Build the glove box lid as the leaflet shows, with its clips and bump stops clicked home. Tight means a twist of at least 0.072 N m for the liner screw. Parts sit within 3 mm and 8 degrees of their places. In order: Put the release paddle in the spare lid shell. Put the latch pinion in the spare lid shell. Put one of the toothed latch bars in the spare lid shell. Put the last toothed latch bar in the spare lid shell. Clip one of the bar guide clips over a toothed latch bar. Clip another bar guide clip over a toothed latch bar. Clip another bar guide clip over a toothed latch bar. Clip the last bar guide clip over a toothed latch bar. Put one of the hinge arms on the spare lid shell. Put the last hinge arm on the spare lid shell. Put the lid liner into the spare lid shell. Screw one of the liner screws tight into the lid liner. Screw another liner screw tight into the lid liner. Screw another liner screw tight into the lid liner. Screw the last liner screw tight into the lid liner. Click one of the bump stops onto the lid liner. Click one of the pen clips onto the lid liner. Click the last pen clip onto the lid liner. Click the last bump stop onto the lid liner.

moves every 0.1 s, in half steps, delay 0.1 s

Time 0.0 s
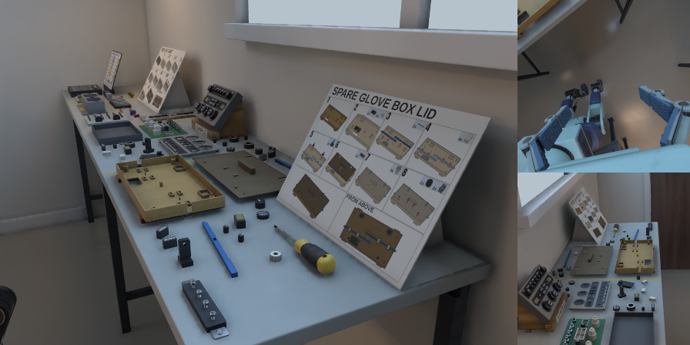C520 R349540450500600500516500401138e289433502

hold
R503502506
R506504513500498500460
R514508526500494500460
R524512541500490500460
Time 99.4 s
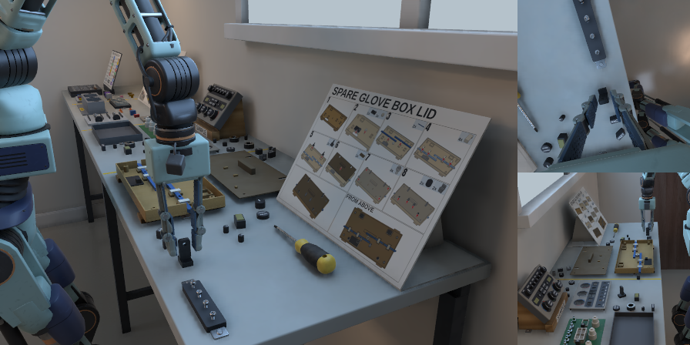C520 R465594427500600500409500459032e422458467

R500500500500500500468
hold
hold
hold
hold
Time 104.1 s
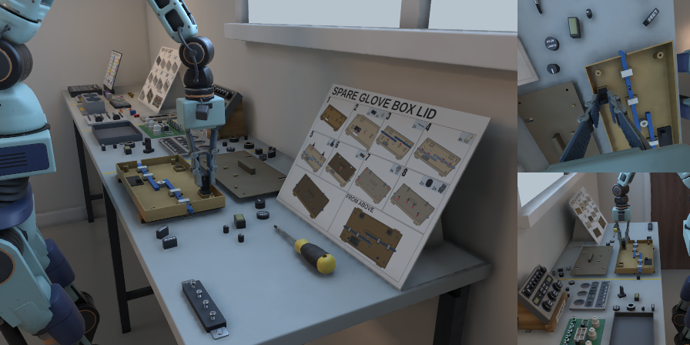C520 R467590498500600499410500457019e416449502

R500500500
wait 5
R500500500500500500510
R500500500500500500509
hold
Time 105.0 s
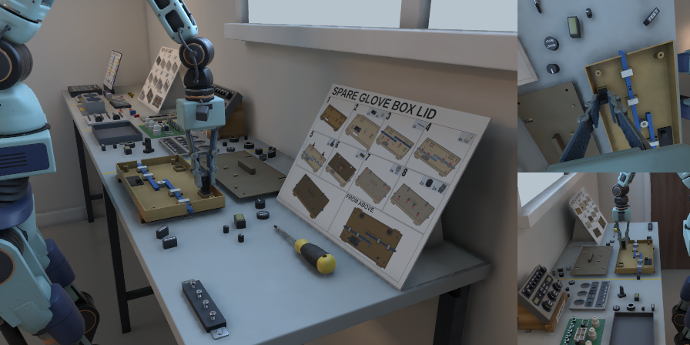C520 R467590498500600499410500457027e416449502

hold
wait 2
R500492500
R500482500
R495466505500496500500
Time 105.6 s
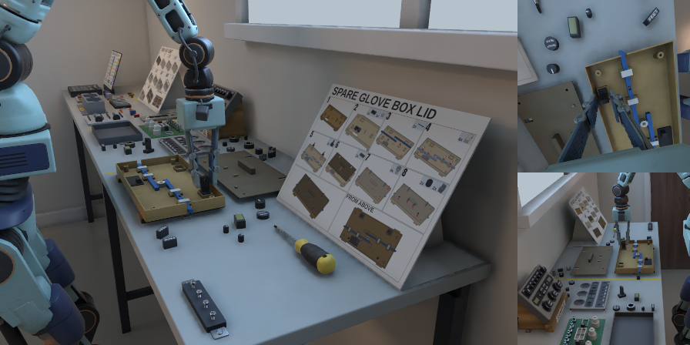C520 R467589498500600499410500457028e414448502

R489458517500492500500
R475466545500480500500
R460482573500466500504
R449494591500456500500
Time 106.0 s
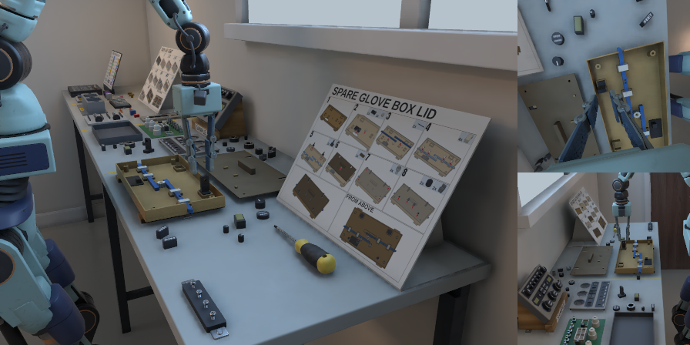C520 R463582504501600499415500447028e406443504

R446498599500448500500
R441500602500440502500
R441500602500438502500
R441500604502434500500
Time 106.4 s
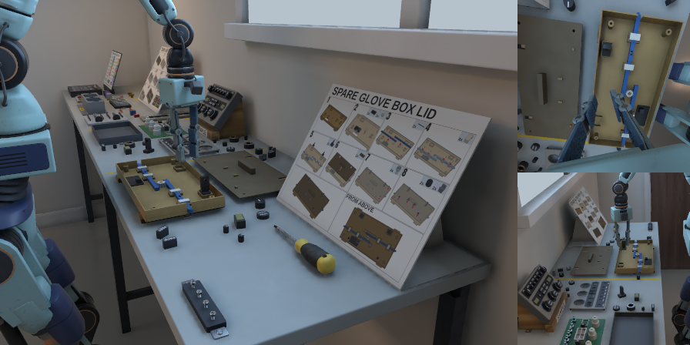C520 R451581526501600499444499417032e400441509

R441500602502430500500
R442500600502430502500
R443500602502430502500
R443500602502428500500
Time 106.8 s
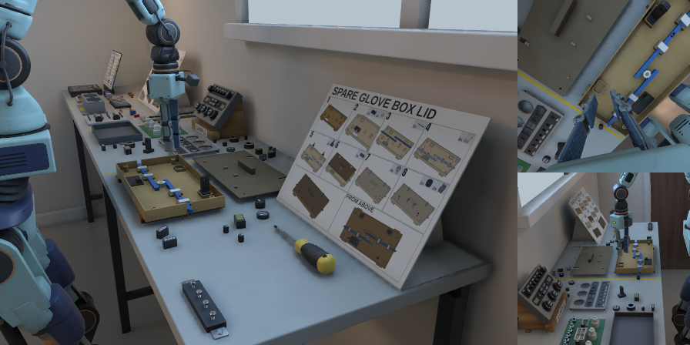C520 R438581549501600499493500400032e397442516

R441500602500428500500
R441500602500432502500
R443500602502436502500
R443500602502438500500
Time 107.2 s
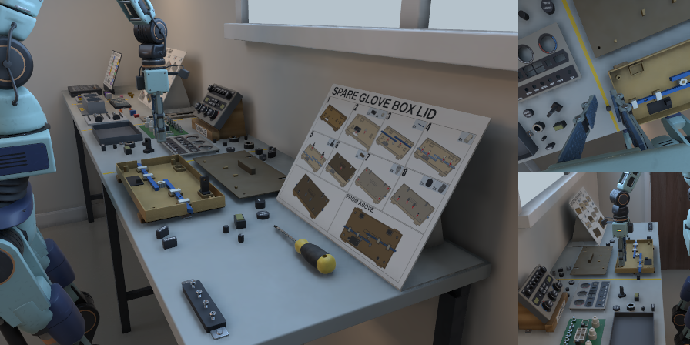C520 R426581572500600499545499411032e397445524

R442500598502442500500
R445502592502452502500
R452504584502460502500
R463512565502470500500
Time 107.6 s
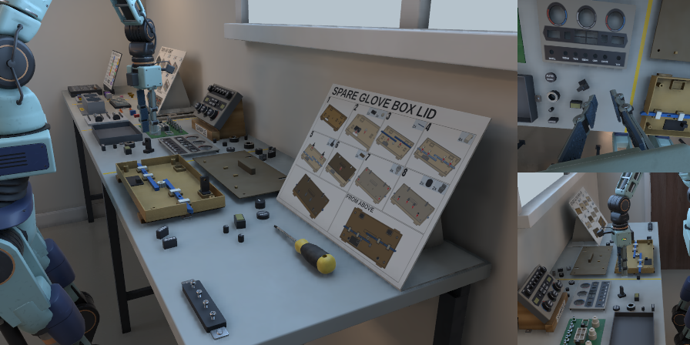C520 R414582593500600499577500436032e397450535

R475522545502480500500e511524530
R486524522502490500500
R499518506
R500510500
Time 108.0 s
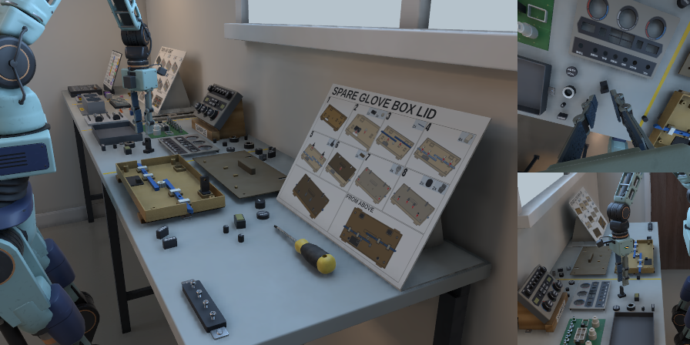C520 R409586601500600500585500447032e399454540

hold
hold
hold
hold
R502504500
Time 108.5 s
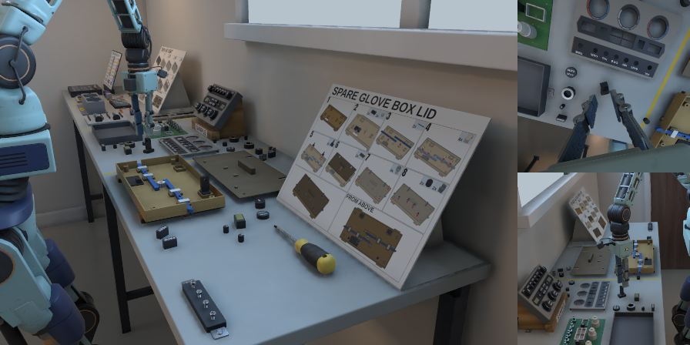C520 R409587601500600500585500447032e399454540

R504508501
R508516503500502500500
R510522504
R508526503500502500500
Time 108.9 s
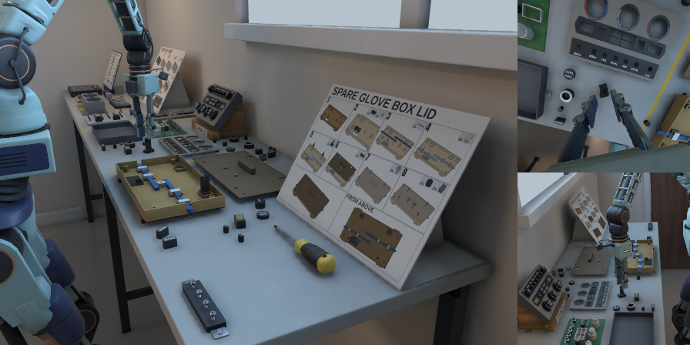C520 R411590602500600500584500446032e400456542

R504524503
R500518502
R500512500
hold
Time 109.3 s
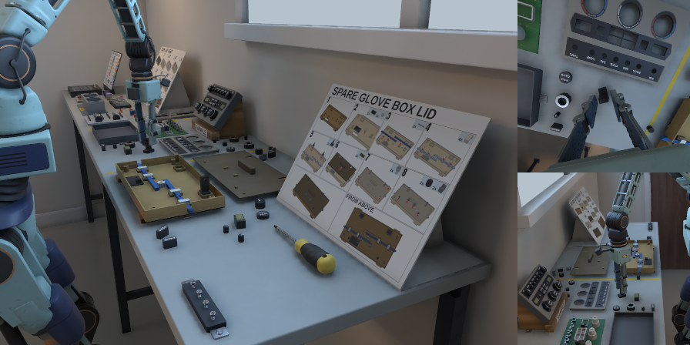C520 R411594602500600500584500446032e401459544

R500502500
hold
hold
R500500500500500500468
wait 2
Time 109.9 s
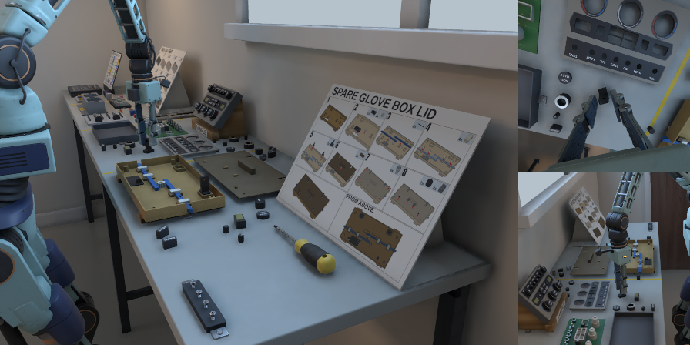C520 R411594602500600500584500446029e401459544

hold
hold
hold
hold
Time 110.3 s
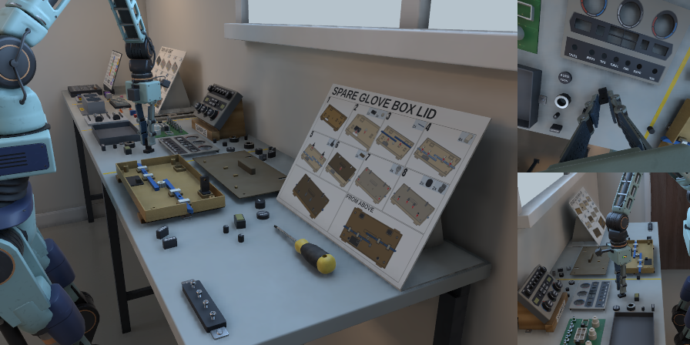C520 R411594602500600500584500446019e401459544

hold
R500490500
R500478500500502500500
R503462496500512500500
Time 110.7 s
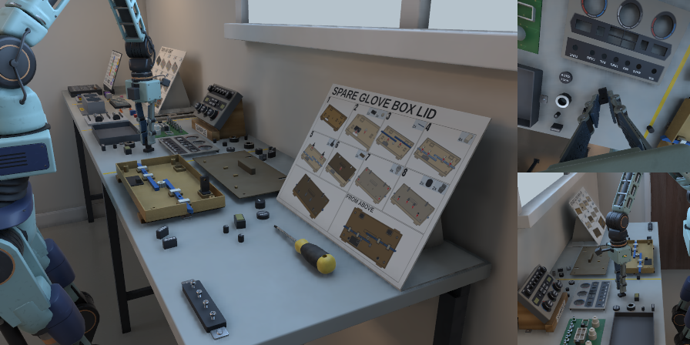C520 R411592602500600500584500445019e401458543

R506448491500524500500
R517440472500540500500
R528440452498558500500
R536460437498568502500
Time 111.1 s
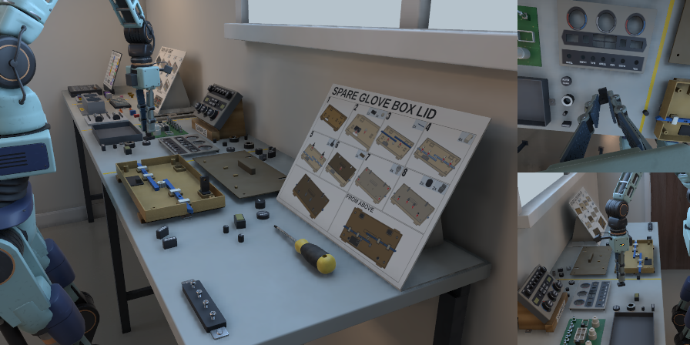C520 R415580596501600501564500423019e396449534

R542480430500572502500
R542492428500574500500
R542498430498574500500
R539500433498574500500
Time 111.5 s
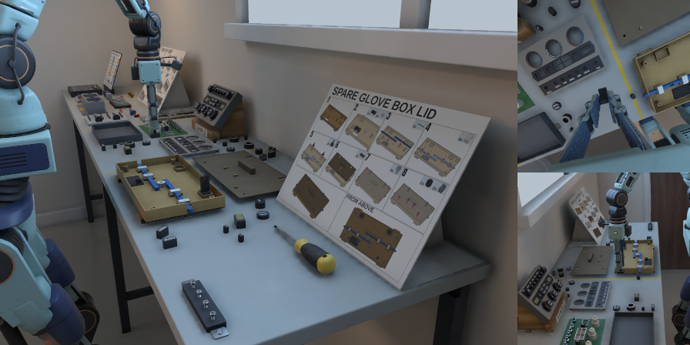C520 R423577580500600501513501401019e393444526

R541502434498574500500
R541500432498574500500
R542500430498574500500
R542500428498574500500
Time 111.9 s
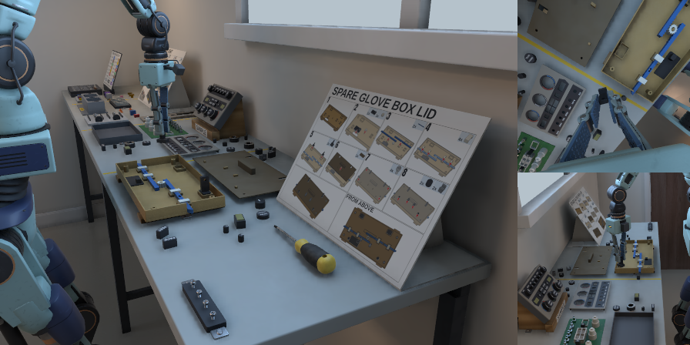C520 R432577565500600500457500410019e392442522

R544502426498574500500
R545510424498568500500
R542518428500562498500
R531532446500548498500
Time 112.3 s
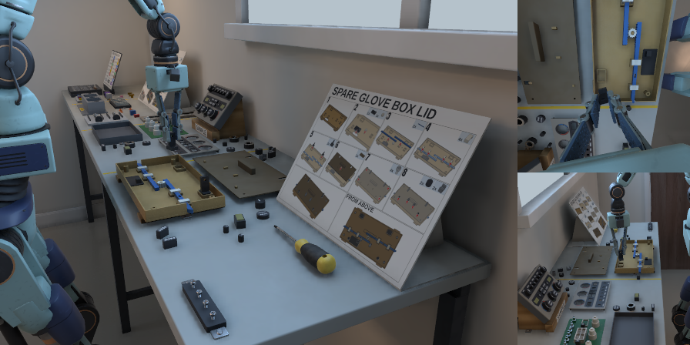C520 R441579549500600500417500444019e394441518

R519542469498532500500
R508538487498516500500
R503524496
R498510500
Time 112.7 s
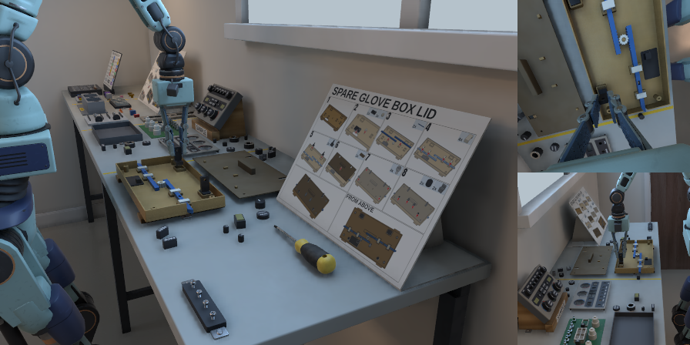C520 R444587545500600499409500458019e399445521

hold
hold
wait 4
R502500500
R502502500
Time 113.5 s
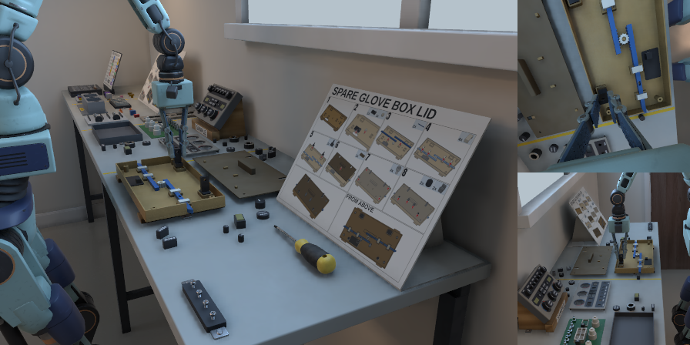C520 R444587545500600499410500457019e399445522

R502504500
R504504503
R504504503
R502506500
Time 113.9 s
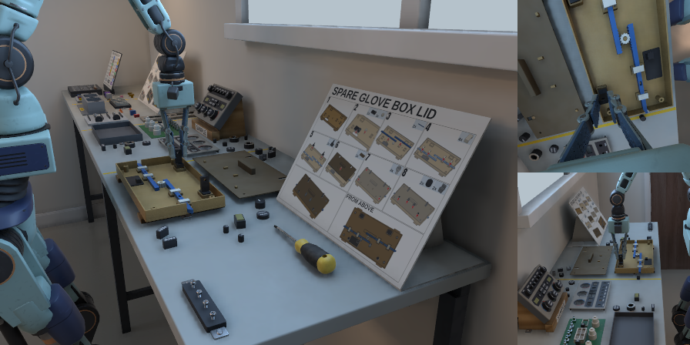C520 R444588545500600499410500457019e400445522

R500508500
R500508500
R500508500
R500508500
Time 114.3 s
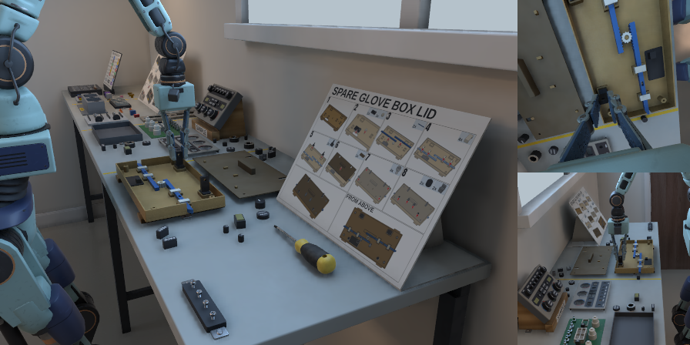C520 R445589545500600499410500457019e401446523

R500506500
hold
hold
R500502500500500500510
